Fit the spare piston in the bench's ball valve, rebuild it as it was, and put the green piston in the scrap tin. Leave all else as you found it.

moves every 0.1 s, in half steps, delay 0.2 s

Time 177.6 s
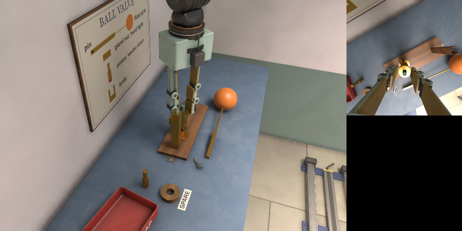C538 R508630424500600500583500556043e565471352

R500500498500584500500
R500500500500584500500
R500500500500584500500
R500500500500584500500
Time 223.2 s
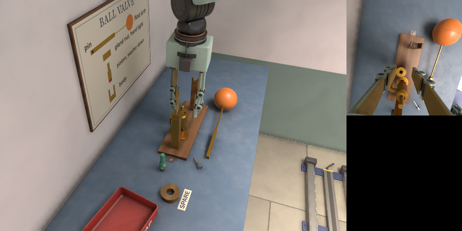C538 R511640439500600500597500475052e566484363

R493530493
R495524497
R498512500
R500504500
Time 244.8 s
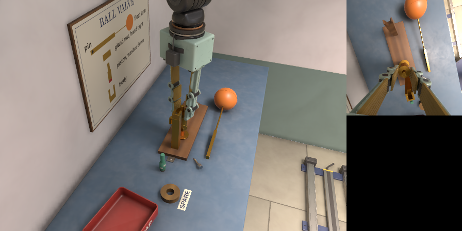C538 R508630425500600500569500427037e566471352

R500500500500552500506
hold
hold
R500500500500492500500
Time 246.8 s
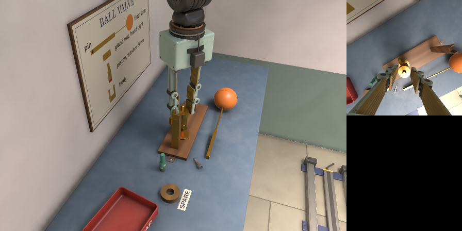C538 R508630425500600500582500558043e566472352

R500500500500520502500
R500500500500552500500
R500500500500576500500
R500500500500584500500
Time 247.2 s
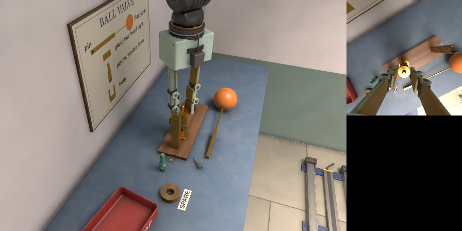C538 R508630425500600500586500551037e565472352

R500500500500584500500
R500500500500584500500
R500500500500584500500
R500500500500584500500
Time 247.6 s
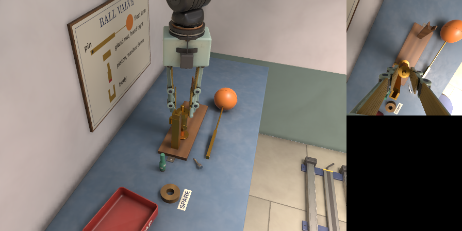C538 R508630425500600500600500494037e566472352

R500500500500586500500
R500500500500584500500
R500500500500584500500
R500500500500584500500
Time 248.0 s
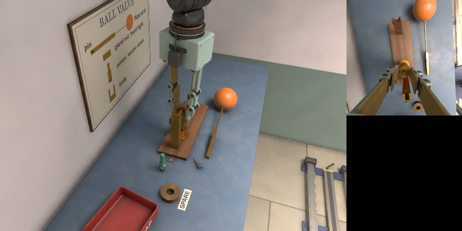C538 R508630425500600500579500438037e566472352

R500500500500578500500
R500500500500550500500
R500500500500520500500
hold
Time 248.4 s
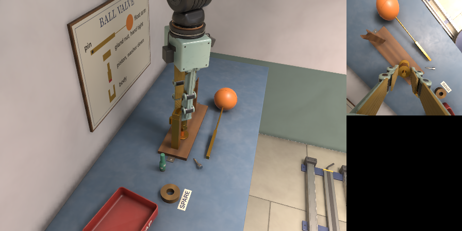C538 R508630425500600500533500406037e566471352

hold
R500500500500500500510
R500500500500502500506
R500500500500500500500
R500500500500494500500
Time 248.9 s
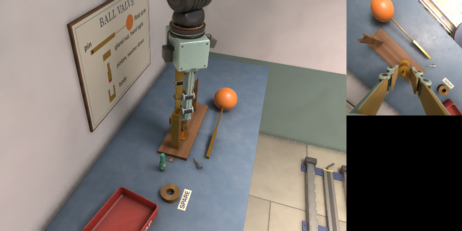C538 R508630425500600500529500404038e566471352

R500500500500464500500
R500500500500434500500
R500500500500418500500
R500500500500416500500
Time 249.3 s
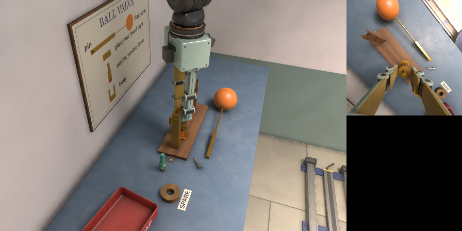C538 R508630425500600500544500410044e566472352

R500500500500416500500
R500500500500416500500
R500500500500416500500
R500500500500416500500
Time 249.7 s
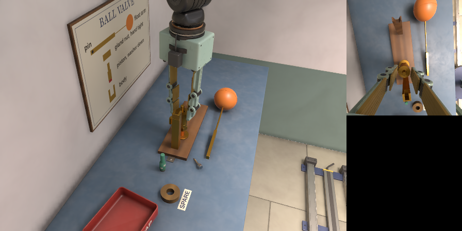C538 R508630425500600500587500451044e566472352

R500500500500416500500
R500500500500416500500
R500500500500416500500
R500500500500416500500
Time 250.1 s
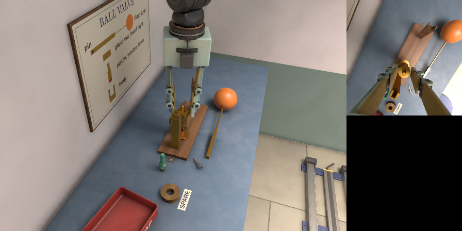C538 R508630425500600500600500510044e566472352

R500500500500434500484
R500500500500466500500
hold
hold
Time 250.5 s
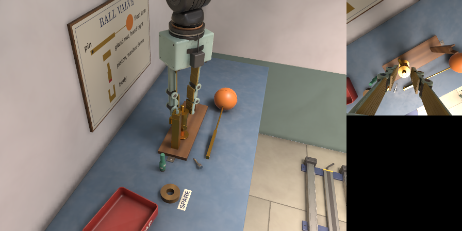C538 R508630425500600500582500558044e565472352

R500500500500520500500
R500500500500552500500
R500500500500576500500
R500500500500584500500
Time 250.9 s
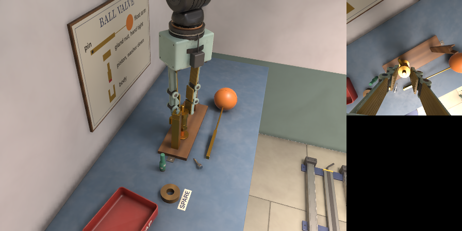C538 R508630425500600500586500551038e565472352

R500500500500584500500
R500500500500584500500
R500500500500584500500
R500500500500584500500
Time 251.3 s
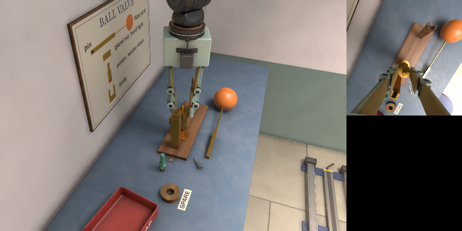C538 R508630425500600500600500494038e566472352

R500500500500584500500
R500500500500584500500
R500500500500584500500
R500500500500584500500
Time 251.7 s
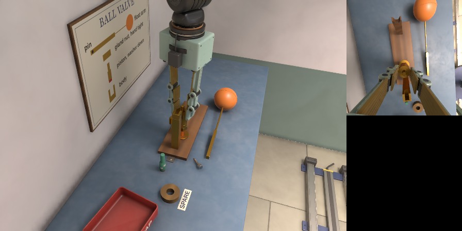C538 R508630425500600500579500438038e566472352

R500500500500578500510
R500500500500552500506
R500500500500522500500
hold
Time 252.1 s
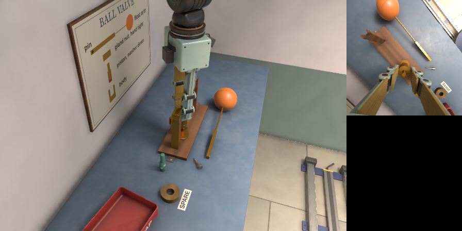C538 R508630425500600500533500406038e566472352

R500500500500492500500
R500500500500464500500
R500500500500434500500
R500500500500418500500
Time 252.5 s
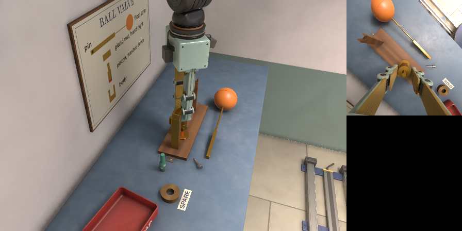C538 R508630425500600500533500406044e566471352

R500500500500416500500
R500500500500416500500
R500500500500414500500
R500500500500416500500
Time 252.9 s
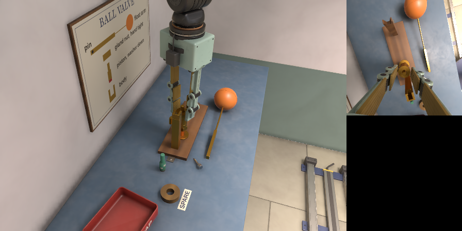C538 R508630425500600500579500438044e566472352

R500500500500416500500
R500500500500416500500
R500500500500416500500
R500500500500418500500
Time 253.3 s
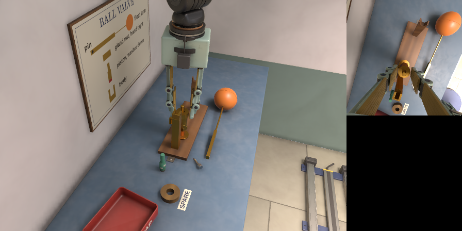C538 R508630425500600500600500495044e566472352

R500500500500416500500
R500500500500434500484
R500500500500464500500
hold
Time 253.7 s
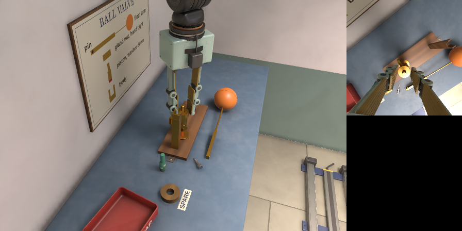C538 R508630425500600500586500552044e566472352

hold
R500500500500522500500
R500500500500552500500
R500500500500576500500
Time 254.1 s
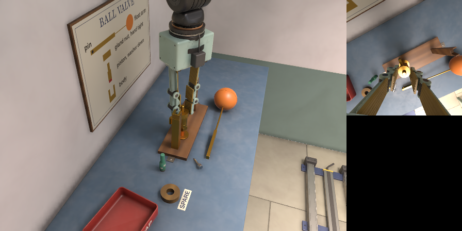C538 R508630425500600500581500558037e566472352

R500500500500584500500
R500500500500584500500
R500500500500584500500
R500500500500584500500
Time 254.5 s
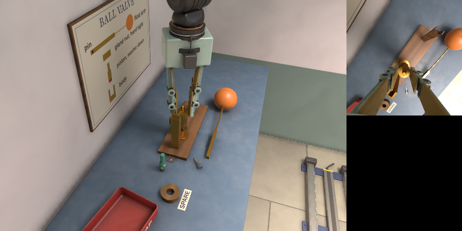C538 R508630425500600500600500509037e566472352

R500500500500584500500
R500500500500584500500
R500500500500584500500
R500500500500584500500
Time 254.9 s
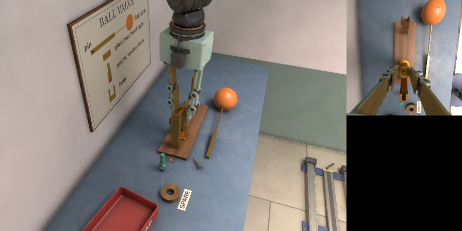C538 R508630425499600500587500451037e566472352

R500500500500584500500
R500500500500578500500
R500500500500550500500
hold
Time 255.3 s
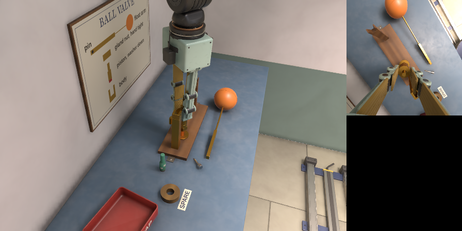C538 R508630425500600500544500410037e566471352

hold
R500500500500500500500
R500500500500500500510
R500500500500502500507
hold
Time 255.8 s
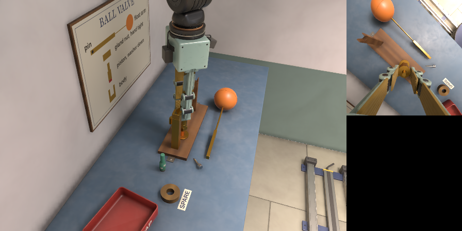C538 R508630425500600500530500405037e566471352

hold
R500500500500492500500
R500500500500464500500
R500500500500436500500
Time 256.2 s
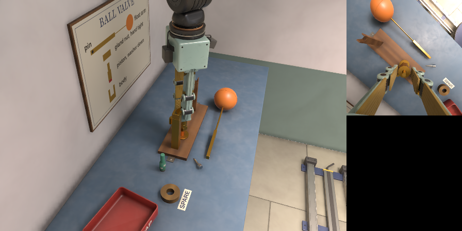C538 R508630425500600500529500404044e566471352

R500500500500420500500
R500500500500416500500
R500500500500414500500
R500500500500416500500
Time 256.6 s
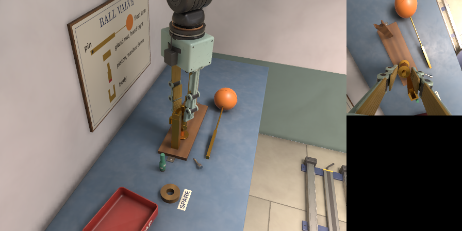C538 R508630425499600500568500427044e566471352

R500500500500416500500
R500500500500416500500
R500500500500416500500
R500500500500416500500
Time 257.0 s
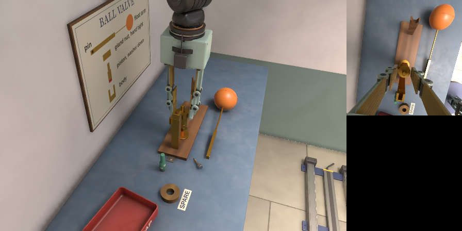C538 R508630425499600500598500480044e566472352

R500500500500416500500
R500500500500418500500
R500500500500434500483
R500500500500466500500
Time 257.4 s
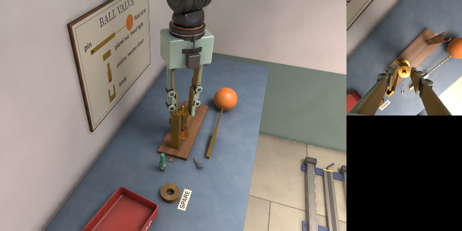C538 R508630425500600500592501539044e566472352

R500500500500490500500
hold
R500500500500520500500
R500500500500552500500
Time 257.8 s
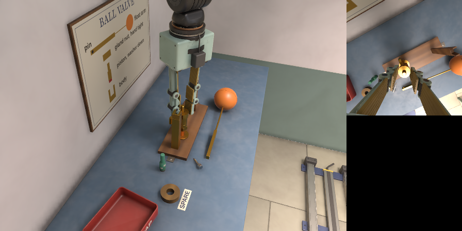C538 R508630425500600499581501559038e566472353

R500500500500576500500
R500500500500584500500
R500500500500584500500
R500500500500584498500
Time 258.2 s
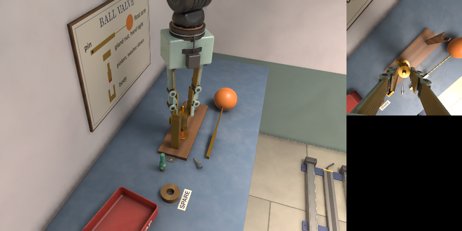C538 R508630425500600500597501524038e566472352

R500500500500584498500
R500500500500584500500
R500500500500584500500
R500500500500586498500
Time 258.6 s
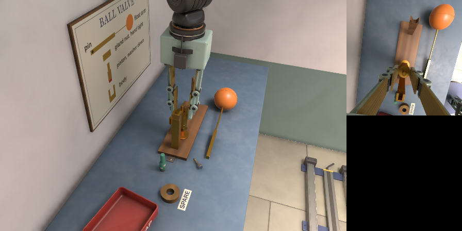C538 R508630425499600500594501465038e566472352

R500500500500584498500
R500500500500584500500
R500500500500578500500
R500500500500550500500
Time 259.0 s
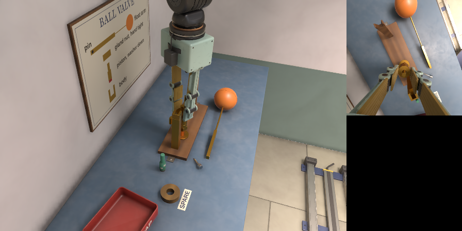C538 R508630425499600500557501418038e566472352

R500500500500520500500
hold
hold
R500500500498502500510
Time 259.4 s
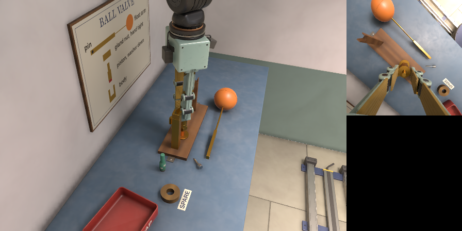C538 R508630425500600501530501405038e566471352

R500500500500502500506
hold
R500500500498494498500
R500502500498466498500
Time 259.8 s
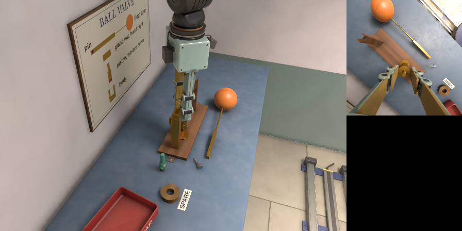C538 R508630425499600501529501404044e566471352

R500502500500436500500
R500500500500418500500
R500498500500416500500
R500500500500416500500
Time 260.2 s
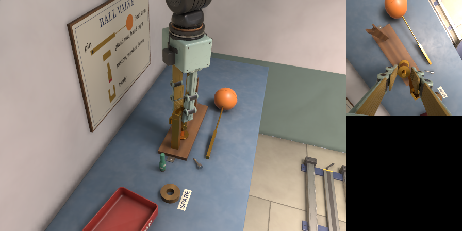C538 R508630425500600500556500417044e565472352

R500500500500416500500
R500498500500416500500
R500500500500416500500
R500500500500416500500
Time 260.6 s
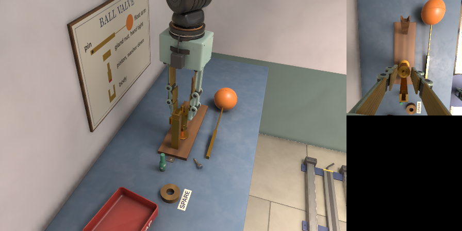C538 R508630425500600500593500464044e565472352

R500500500500416500500
R500502500500416500500
R500500500500422500484
R500500500500448500500
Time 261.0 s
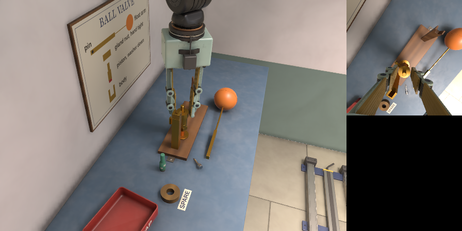C538 R508630425500600500597500524044e565472352

hold
hold
R500500500500508500500
R500500500500534500500
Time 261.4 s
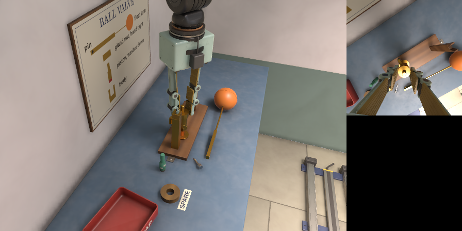C538 R508630425500600500585500552037e565472352

R500500500500566500500
R500500500500582500500
R500500500500586500500
R500500500500594500500
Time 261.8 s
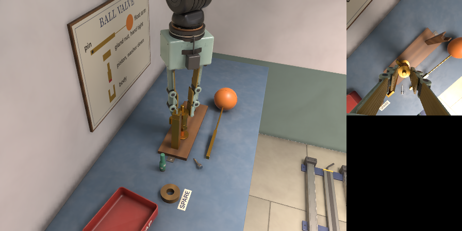C538 R508630425500600500597500526038e565472352

R500500500498588500500
R500500500498558500500
R500500502500526500500
hold
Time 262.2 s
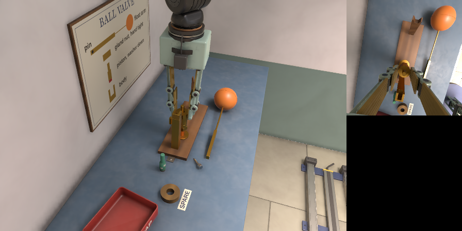C538 R508630424500600500596500472038e565472352

hold
R500500500500510500510
R500500500500510500509
hold
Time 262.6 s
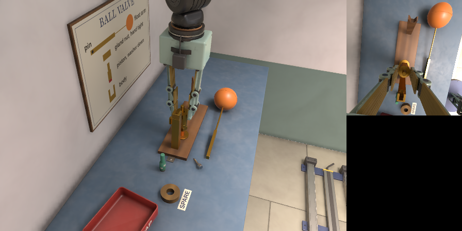C538 R508630424500600500595500468037e565472352

hold
hold
hold
R500488500
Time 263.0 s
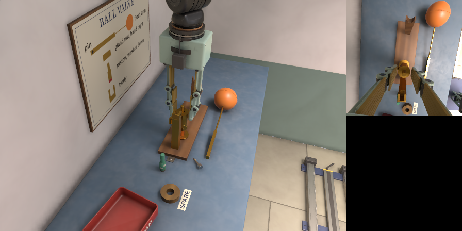C538 R508630425500600500594500465047e565472352

R500474500
R500452500
R502444500500500500476
R510446501502500500500
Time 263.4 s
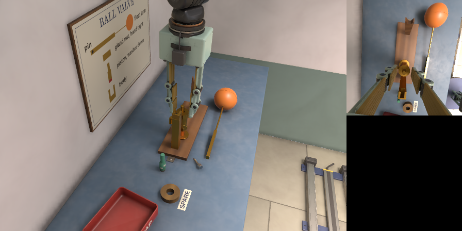C538 R508627424500600500593500464047e566471352

R524462499504498499500
R548494497504498497500
R568522496506498497500
R580548497508498497500
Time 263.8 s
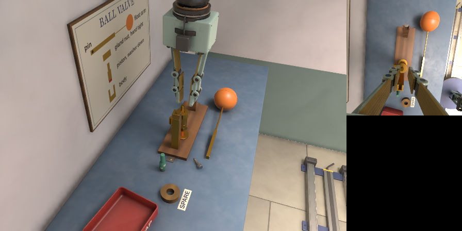C538 R511618424500600502594501465023e570464348

R582562494508496497500
R572574494507496495500
R560578496507498495500
R538574497505498495500
